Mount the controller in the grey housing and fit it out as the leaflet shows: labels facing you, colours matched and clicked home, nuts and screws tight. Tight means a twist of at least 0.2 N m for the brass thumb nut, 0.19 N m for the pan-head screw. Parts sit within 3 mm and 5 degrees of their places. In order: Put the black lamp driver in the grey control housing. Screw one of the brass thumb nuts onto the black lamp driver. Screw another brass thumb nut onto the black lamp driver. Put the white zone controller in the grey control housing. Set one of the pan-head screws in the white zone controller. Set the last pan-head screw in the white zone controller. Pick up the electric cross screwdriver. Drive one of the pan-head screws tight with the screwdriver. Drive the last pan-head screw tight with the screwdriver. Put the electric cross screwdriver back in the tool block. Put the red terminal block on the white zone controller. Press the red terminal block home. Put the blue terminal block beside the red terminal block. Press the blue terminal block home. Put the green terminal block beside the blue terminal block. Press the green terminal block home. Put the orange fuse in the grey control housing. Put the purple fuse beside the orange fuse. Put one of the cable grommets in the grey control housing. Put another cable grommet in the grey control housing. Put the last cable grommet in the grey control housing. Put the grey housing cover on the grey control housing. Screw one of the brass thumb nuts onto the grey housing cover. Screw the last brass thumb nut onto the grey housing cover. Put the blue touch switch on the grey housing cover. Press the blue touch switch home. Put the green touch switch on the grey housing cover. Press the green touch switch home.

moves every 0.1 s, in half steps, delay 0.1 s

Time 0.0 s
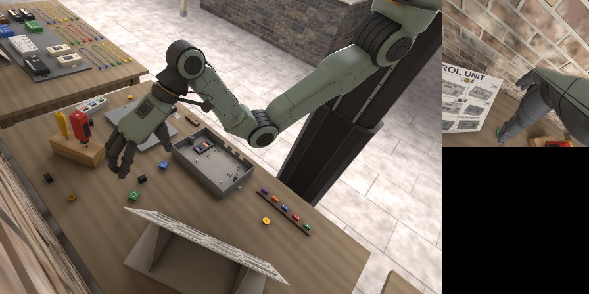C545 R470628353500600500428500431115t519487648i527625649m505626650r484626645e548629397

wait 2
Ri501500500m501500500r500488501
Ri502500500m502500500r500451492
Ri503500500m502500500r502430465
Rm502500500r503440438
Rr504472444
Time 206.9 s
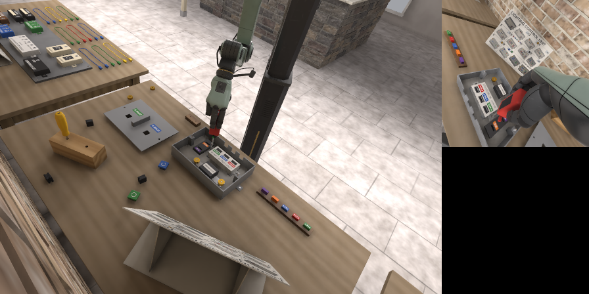C545 R519661440499600501477501403035t517528648i531581650m509583650r486551567e543635546

R500516502
hold
hold
R498516500
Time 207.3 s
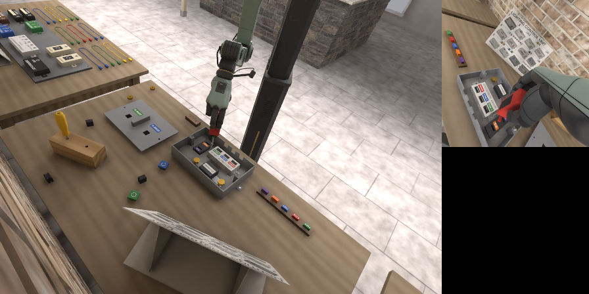C545 R519662440499600501477501403035t517528648i531581650m509583650r486551567e543635547

hold
hold
hold
R500516502
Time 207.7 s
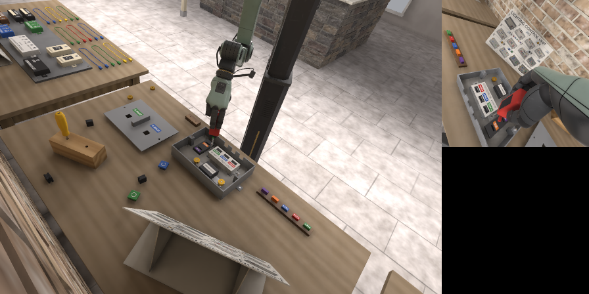C545 R519662440499600501477501403035t517528648i531581650m509583650r486551567e543635547

hold
hold
hold
R498514500
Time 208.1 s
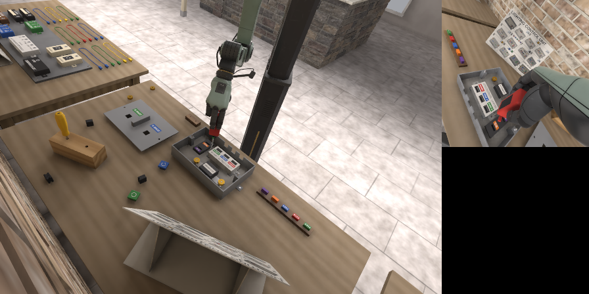C545 R519662440499600501477501403035t515528648i531581649m509584650r486551567e543635547

R496514501t514532491i498487497m497481494
R496516503t520532491
hold
Rt521533491
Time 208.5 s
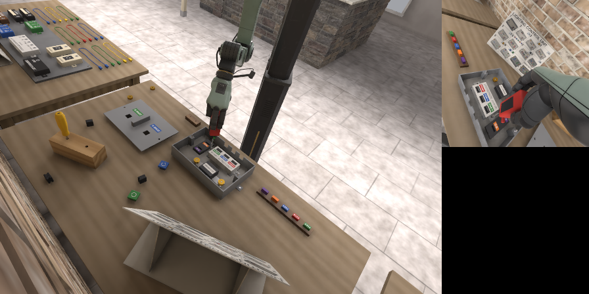C545 R520662439499600501479500402034t507528647i531578649m510586650r486552567e544635547

Rt522533490m497480493
hold
Rt524534490i497488496
hold
hold
Rt526534490
hold
Rt527535489
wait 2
R496506503
